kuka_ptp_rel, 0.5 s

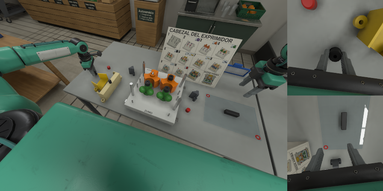R joints 113 62 -112 109 -80 85 -50, 541 -346 1000, -1 0 -100, -100 -9 1, 59. L joints 89 78 -105 95 88 -74 -49, 522 549 848, 0 0 -100, -91 -40 0, 29. Torso joints 605. Base. Camera 121 23 1382, 51 17 -84, 32 -95 0

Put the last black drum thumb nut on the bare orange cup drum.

R: PTP_REL {A1 -0.06, A2 -0.06, A3 -0.03, A4 -0.06, A5 -0.02, A6 -0.06, A7 -0.01}
L: PTP_REL {A1 7.49, A2 -1.87, A3 2.72, A4 7.76, A5 2.02, A6 -9.50, A7 24.68}
L: GRIP(0.0)
